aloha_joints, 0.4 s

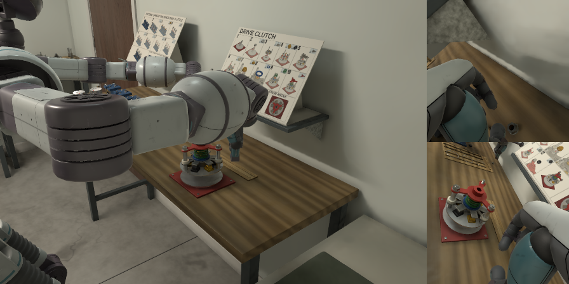R joints 26 98 -10 113 118 -52 -39, 559 -453 208, 0 -1 -100, 62 79 -1, 15, tips 24 33 133, 26 84 135, 9 55 92. L joints 95 30 -77 66 39 -98 104, 908 307 55, -1 1 -100, -31 -95 0, 15, tips 24 -33 133, 26 -82 135, 8 -54 93. Torso joints 492. Base. Camera -63 -1185 702, 54 73 -42, 80 -60 0
[1.650, 0.528, -1.345, 1.152, 0.686, -1.718, 1.816, 0.12, 0.024, -0.033, 0.133, 0.026, -0.082, 0.135, 0.008, -0.054, 0.093, 0.457, 1.715, -0.166, 1.979, 2.056, -0.903, -0.683, 0.13, 0.024, 0.033, 0.133, 0.026, 0.084, 0.135, 0.009, 0.055, 0.092, 0.492, 0.000, 0.000, 0.000]

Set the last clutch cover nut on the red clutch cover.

[1.631, 0.506, -1.344, 1.113, 0.673, -1.707, 1.836, 0.12, 0.024, -0.034, 0.133, 0.026, -0.083, 0.135, 0.008, -0.054, 0.093, 0.452, 1.712, -0.160, 1.977, 2.054, -0.905, -0.682, 0.13, 0.024, 0.034, 0.133, 0.026, 0.084, 0.135, 0.009, 0.055, 0.092, 0.492, 0.000, 0.000, 0.000]
